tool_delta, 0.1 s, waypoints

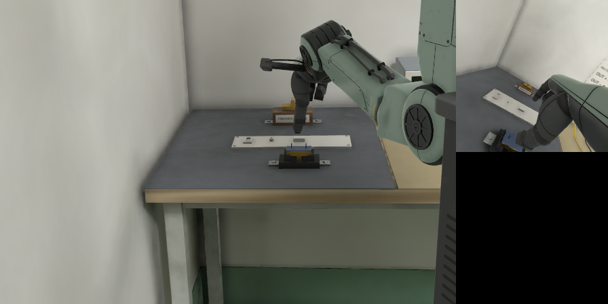R 132 366 1305, -9 93 37, 14 -35 93, 55, tips 21 6 149, 19 108 150, 8 52 90, -13 48 80. Camera 1300, -2 33 95, 100 5 0

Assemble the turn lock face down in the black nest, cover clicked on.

R507516454468514500502t498498500i500500500m500500500r500500500
